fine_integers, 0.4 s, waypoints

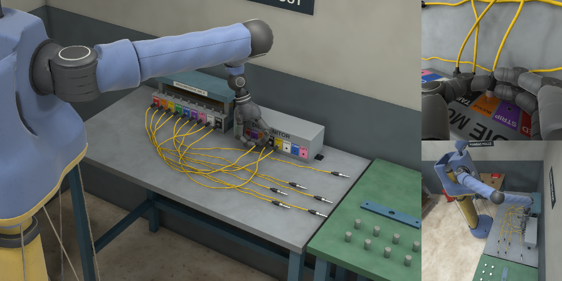R 766 -526 36, -13 -40 -91, 6 91 -41, 4, tips 0 -14 158, 15 12 160, -15 14 160. Base. Camera -1208 -1220 1414, 76 35 -55, 41 -91 0
76624,-52605,3594,-1281,-29539,6207,415,0,-1354,15814,1517,1217,15961,-1517,1406,16017,0,0,0

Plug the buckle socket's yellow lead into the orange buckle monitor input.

79289,-52974,3705,-1260,-29602,6171,0,0,455,14609,1517,-309,15143,-1517,-94,15217,-47,8,-15
